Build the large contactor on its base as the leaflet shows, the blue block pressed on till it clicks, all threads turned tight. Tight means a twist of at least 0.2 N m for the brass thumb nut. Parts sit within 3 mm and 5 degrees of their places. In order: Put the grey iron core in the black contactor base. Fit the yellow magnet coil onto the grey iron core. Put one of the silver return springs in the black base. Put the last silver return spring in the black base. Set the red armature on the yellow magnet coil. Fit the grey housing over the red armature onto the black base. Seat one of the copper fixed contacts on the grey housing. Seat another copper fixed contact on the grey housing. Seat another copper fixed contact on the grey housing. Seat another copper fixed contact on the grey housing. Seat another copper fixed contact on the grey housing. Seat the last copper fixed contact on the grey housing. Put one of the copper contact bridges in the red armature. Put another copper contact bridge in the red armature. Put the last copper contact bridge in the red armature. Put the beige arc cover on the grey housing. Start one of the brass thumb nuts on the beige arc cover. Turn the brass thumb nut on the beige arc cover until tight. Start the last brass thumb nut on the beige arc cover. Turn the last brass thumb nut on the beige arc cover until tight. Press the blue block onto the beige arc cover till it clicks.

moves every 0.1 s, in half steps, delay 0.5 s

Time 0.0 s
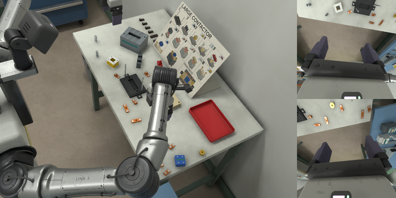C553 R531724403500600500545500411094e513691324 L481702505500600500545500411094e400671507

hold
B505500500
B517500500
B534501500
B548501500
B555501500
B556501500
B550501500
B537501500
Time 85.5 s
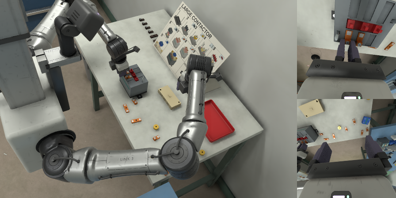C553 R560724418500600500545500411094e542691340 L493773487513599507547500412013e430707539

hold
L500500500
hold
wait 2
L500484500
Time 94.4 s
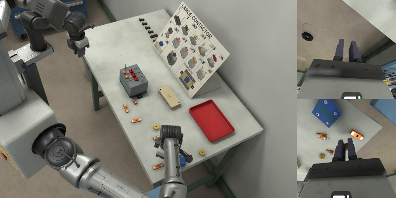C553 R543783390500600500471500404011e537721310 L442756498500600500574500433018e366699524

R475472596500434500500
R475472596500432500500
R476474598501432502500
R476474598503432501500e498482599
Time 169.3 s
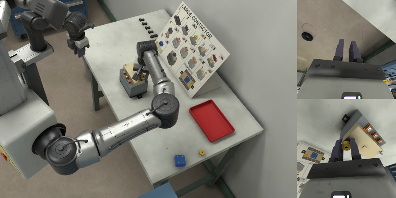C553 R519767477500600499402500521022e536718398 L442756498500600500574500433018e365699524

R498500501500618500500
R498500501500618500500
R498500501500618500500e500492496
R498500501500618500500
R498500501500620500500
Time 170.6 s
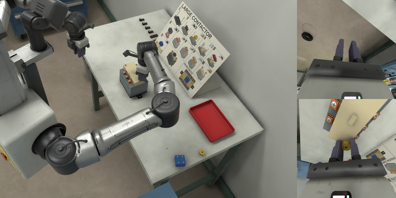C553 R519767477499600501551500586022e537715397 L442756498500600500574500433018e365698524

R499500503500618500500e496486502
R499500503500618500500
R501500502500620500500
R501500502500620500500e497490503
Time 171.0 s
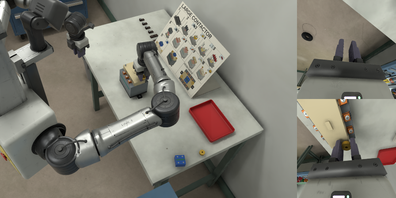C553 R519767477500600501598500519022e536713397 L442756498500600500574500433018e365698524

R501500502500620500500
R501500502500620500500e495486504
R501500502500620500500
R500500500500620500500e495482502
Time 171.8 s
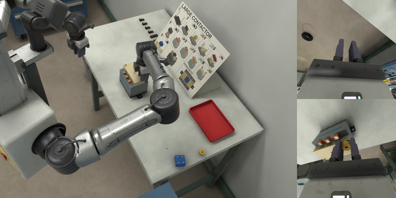C553 R519767477501600500507500400022e535709398 L442756498500600500574500433018e365699524

R500500500500530500500
hold
hold
hold
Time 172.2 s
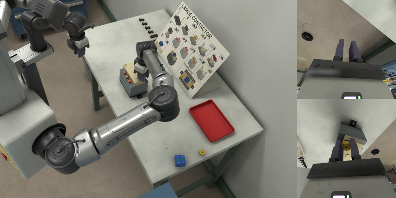C553 R519767477501600499431500428022e534706399 L442756498500600500574500433018e365699524

hold
hold
R500500500500454500500e500498500
R500500500500406500500
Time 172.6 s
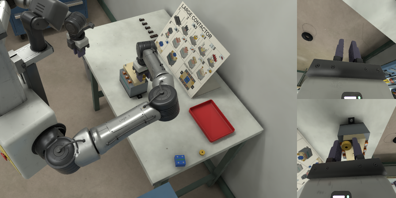C553 R519767477501600499416500445031e534706399 L442756498500600500574500433018e365699524

R500500500500382500500
R500502500500380500500e504512498
R500500500500380500500
R500500500500380500500
R500500500500380500500e503508497
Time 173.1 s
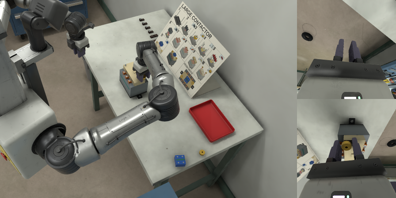C553 R519767477501600499437500422031e534706399 L442756498500600500574500433018e365698524

R500500500500380500500
R501498502500382500500
R501500502500382500500e502508499
R500502500500380500500
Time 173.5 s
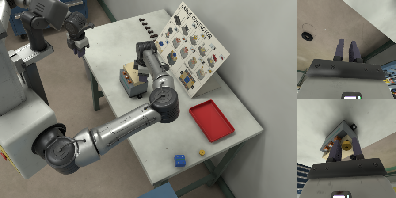C553 R519767477501600500517500401031e535709398 L442756498500600500574500433018e365698524

R500500500500380500500
R499502498500380500500
R500500500499382498500e500504500
R498500501499380498500
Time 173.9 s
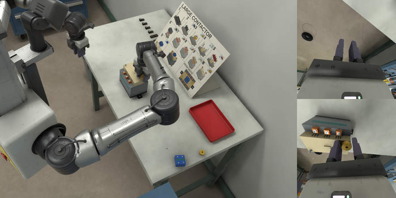C553 R519767478501600501585500447031e536711398 L442756498500600500574500433018e365699524

R498500501500380500500
R500500500500382500500e502508499
R500500500500382500500
R500498500500382500500
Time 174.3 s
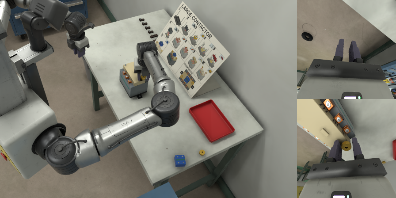C553 R519767477500600501596500528031e536714397 L442756498500600500574500433018e365699524

R500502500500380500500e500504500
R500500500500380500500
R500500500500382500500
R500500500500382500500e500506500
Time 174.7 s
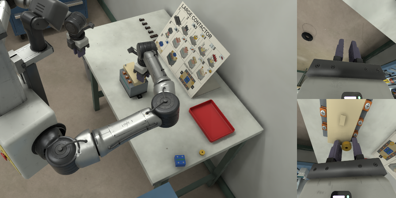C553 R519767477499600501543500590031e537715397 L442755498500600500574500433018e365698524

R500500500500380500500
R500500500500380500500
R500500500500390500481e500502500
R500500500500430500500
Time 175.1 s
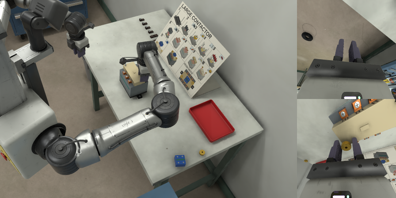C553 R519767477499600500460500592031e536717398 L442756498500600500574500433018e365698524

R500500500500472500500
R502500499500494500500
hold
hold
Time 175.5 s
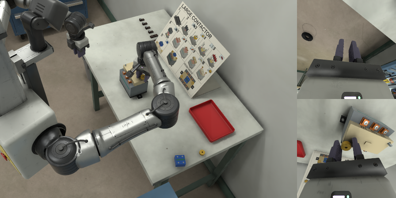C553 R519767477499600499405500533031e536718398 L442756498500600500574500433018e365699524

hold
hold
hold
hold
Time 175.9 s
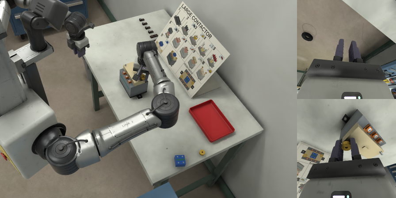C553 R519767477500600499402500520022e536717398 L442756498500600500574500433018e365698524

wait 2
R500496500500548500500
R500498500500594500500
R498498501500618500500e500492496
R498496501500618500500
R498498501500618500500
R498498501500618500500e500492500
R498498501500620500500
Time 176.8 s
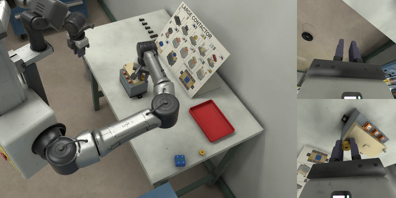C553 R519767477499600499413500550022e537718398 L442756498500600500574500433018e365698524

R498498501500620500500
R498498501500620500500e499488498
R498496501500618500500
R498498501500618500500
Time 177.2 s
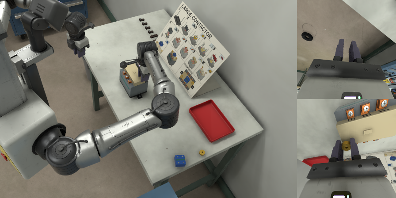C553 R519767477499600500479500598022e537716398 L442756498500600500574500433018e365699524

R499498503500618500500e498488501
R499498503500618500500
R499498503500620500500
R499498503500618500500e498492501
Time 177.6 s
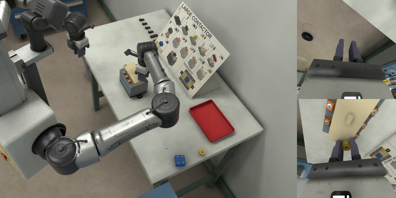C553 R519767477499600501560500580022e537715397 L442756498500600500574500433018e365699524

R499496503500620500500
R499498503500620500500e496486502
R501498502500618500500
R501498502500620500500
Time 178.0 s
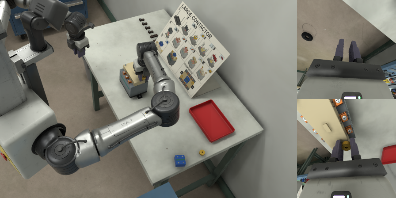C553 R519767477500600501600500509022e536713397 L442756498500600500574500433018e365698524

R501498502500620500500e495484504
R501498502500618500500
R501498502500620500500
R501496502500620500500
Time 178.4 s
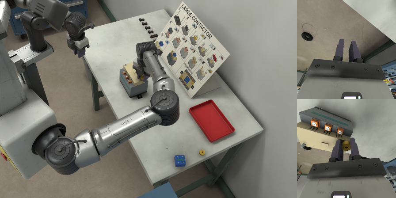C553 R519767477501600501573500431022e536711398 L442756498500600500574500433018e365699524

R500498500500618500500e495486504
R500498500500618500500
R500498500500612500510
R500498500500572500509
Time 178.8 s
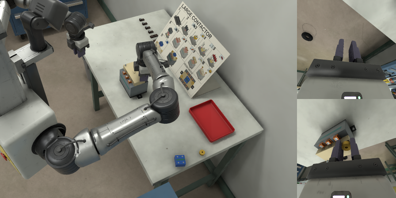C553 R519767477501600500496500400022e535709398 L442756498500600500574500433018e365698524

R500496500500530500500
hold
R500500500
hold
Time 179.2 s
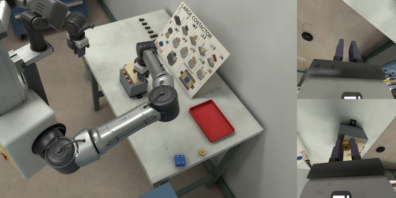C553 R519767477501600499424500435022e534707399 L442756498500600500574500433018e365699524

hold
hold
hold
hold
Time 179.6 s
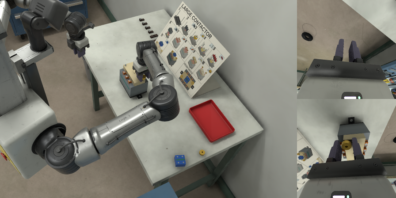C553 R519767477501600499416500446031e534706399 L442756498500600500574500433018e365698524

hold
R500502500
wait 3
R500500500500452500500e500500500
R500500500500406500500
R500500500500382500500e503506497
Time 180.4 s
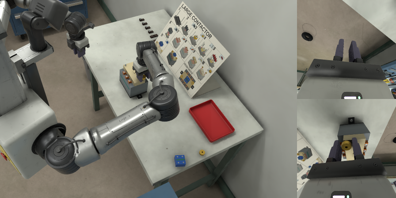C553 R519767477500600499416500445031e534707399 L442756498500600500574500433018e365699524

R500500500500382500500
R500500500499382498500
R500500500500380500500
R500500500500380500500e503506497
R502500499500380500500
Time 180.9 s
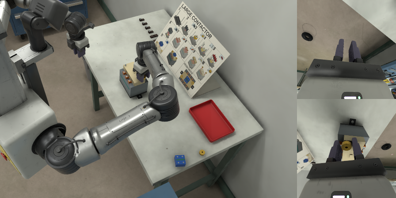C553 R519767477501600499446500416031e535708399 L442756498500600500574500433018e365699524

R500498500500380500500
R500500500500382500500
R500502500500382500500e502508499
R500502500500382500500
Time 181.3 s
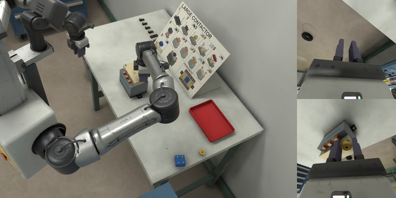C553 R519767477501600500527500404031e536710398 L442756498500600500574500433018e365699524

R501498502500380500500
R500500500499380498500e501510502
R498500501499380498500
R497502499500380500500e500502500
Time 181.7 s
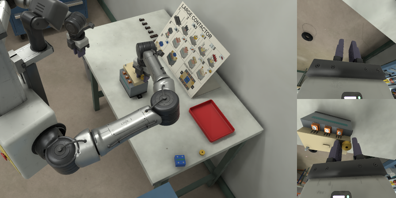C553 R519767477501600501590500456031e536712397 L442756498500600500574500433018e365699524

R500500500500380500500
R502498499500382500500
R500500500500382500500
R500500500500382500500e500504500
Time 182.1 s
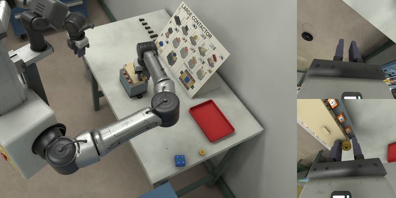C553 R519767477500600501592499538031e536714397 L442756498500600500574500433018e365698524

R500500500500380500500
R500500500500380500500
R500502500500382500500e500504500
R500500500500382500500
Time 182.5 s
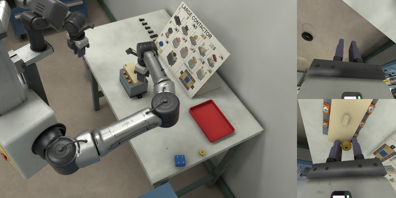C553 R519767477499600500533500595031e537716397 L442756498500600500574500433018e365699524

R500498500500380500500
R500500500500388500481e499502503
R500500500500428500500
R500500500500472500500
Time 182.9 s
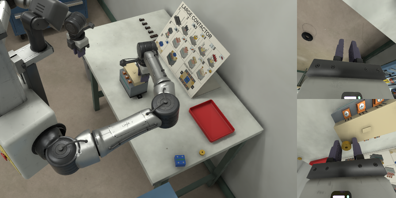C553 R519767477499600500451500587031e537717398 L442756498500600500574500433018e365699524

hold
hold
hold
hold
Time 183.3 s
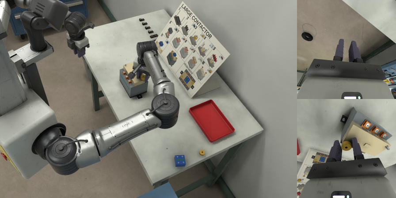C553 R519767477500600499403500525031e536717398 L442756498500600500574500433018e365699524

hold
R500500500500546500500
R500500500500594500500
R498500501500618500500e500494500
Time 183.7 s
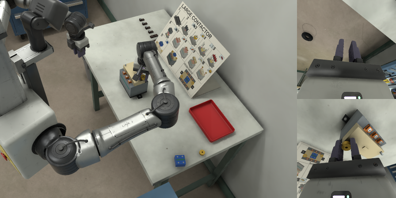C553 R519767477500600499402500520022e536717398 L442756498500600500574500433018e365699524

R498500501500620500500
R498500501500618500500
R498500501500620500500e499490498
R498500501500618500500
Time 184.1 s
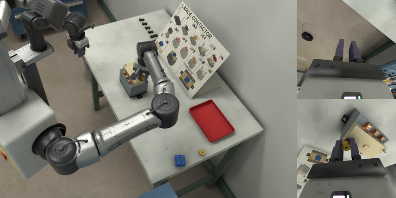C553 R519767477499600499413500549022e536718398 L442756498500600500574500433018e365699524

R498500501500618500500
R498500501500618500500
R498500501500620500500e500492500
R499500503500620500500
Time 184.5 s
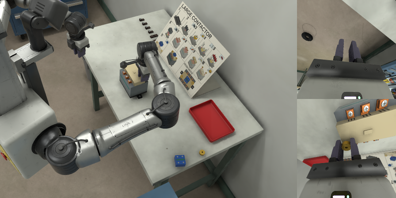C553 R519767477499600500479500598022e537716398 L442756498500600500574500433018e365698524

R499500503500620500500e498488501
R499500503500620500500
R499500503500618500500
R499500503500618500500e497490503
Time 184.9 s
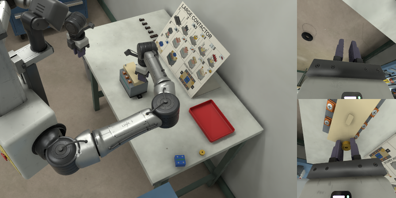C553 R519767477499600501559500581022e537715397 L442756498500600500574500433018e365699524

R501500502500618500500
R501500502500620500500e496484502
R501500502500620500500
R501500502500620500500
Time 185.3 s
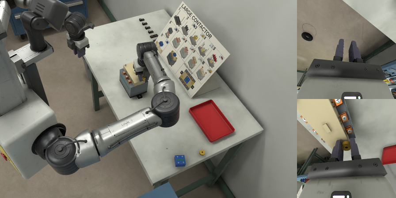C553 R519767477500600501600500509022e536714397 L442756498500600500574500433018e365699524

R501500502500620500500e496492506
R501500502500618500500
R501500502500618500500e495486504
R500500500500620500500
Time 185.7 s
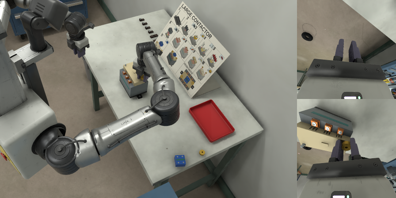C553 R519767477501600501573500431022e536711398 L442756498500600500574500433018e365699524

R500500500500620500500
R500500500500620500500e495488504
R500500500500610500510
R500500500500572500509
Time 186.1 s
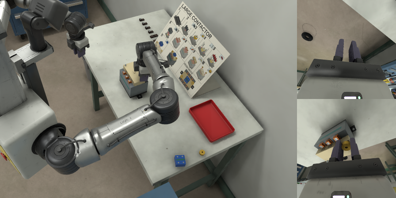C553 R519768477501600500497500400022e535709398 L442756498500600500574500433018e365698524

R500500500500530500500
hold
hold
hold
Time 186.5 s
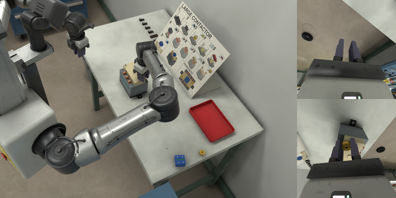C553 R519768477501600499424500435022e534707399 L442756498500600500574500433018e365699524

hold
hold
R500500500500452500500e500500500
R500500500500406500500
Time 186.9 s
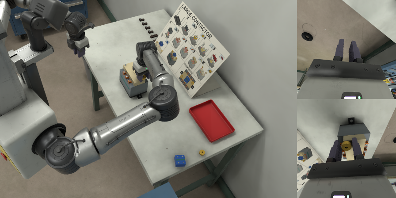C553 R519768477501600499416500445031e534707399 L442756498500600500574500433018e365699524

R500500500500382500500
R500500500500380500500e504510498
R500500500500380500500
R500500500500382500500
R500502500500382500500e503508497
R500500500500380500500
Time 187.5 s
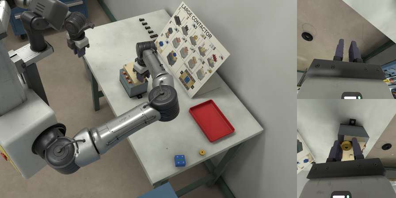C553 R519768477501600499446500416031e535708398 L442756498500600500574500433018e365699524

R501498502500380500500
R501500502500380500500
R500500500499382498500e502508499
R499500498499382498500
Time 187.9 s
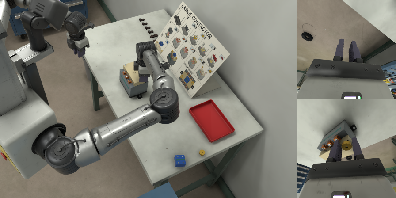C553 R519768477501600500527500404031e536710398 L442756498500600500574500433018e365699524

R500500500500382500500e501502497
R500502500500382500500
R500500500500380500500
R500500500500380500500
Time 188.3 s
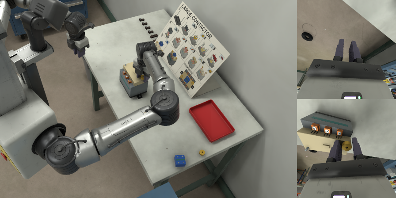C553 R519768478500600501590500457031e536713397 L442756498500600500574500433018e365698524

R500500500500380500500e501508502
R500498500500380500500
R500500500500382500500e499502503
R500502500500382500500
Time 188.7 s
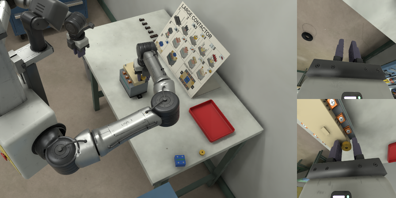C553 R519767477500600501592499538031e537714397 L442756498500600500574500433018e365699524

R498500501500380500500
R500500500499380498500e499506503
R500500500500380500500
R500500500500382500500e499500503
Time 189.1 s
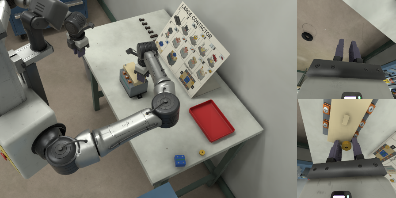C553 R519767477499600501532500595031e537716397 L442756498500600500574500433018e365698524

R500500500500382500500
R500500500500388500481
R502500499500428500500
R502500499500472500500
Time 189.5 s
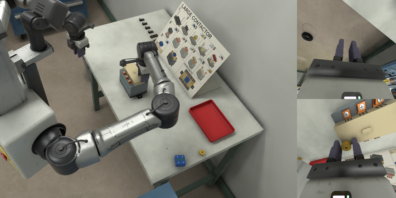C553 R519767477499600499451500587031e536717398 L442756498500600500574500433018e365698524

hold
R500500500500500500500
hold
hold
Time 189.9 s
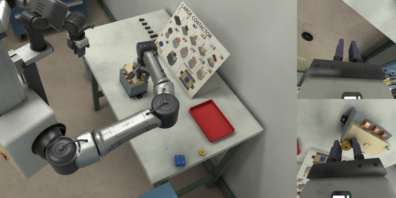C553 R519768477500600499403500525031e536718398 L442756498500600500574500433018e365698524

hold
R500500500500548500500e499492503
R500502500500598500500
R498502501500624500500e500492496
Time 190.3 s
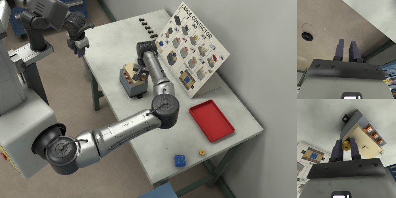C553 R519767477500600499402500520022e536718398 L442756498500600500574500433018e365698524

R498500501500624500500
R498500501500624500500
R498500501500624500500e500492500
R498502501500622500500
R498502501500624500500
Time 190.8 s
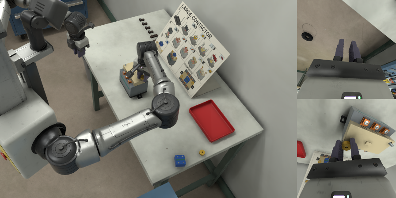C553 R519767477499600499427500569022e536717398 L442756498500600500574500433018e366698524

R498502501500624500500e499490498
R498502501500624500500
R499502503500624500500
R499500503500624500500e499494503
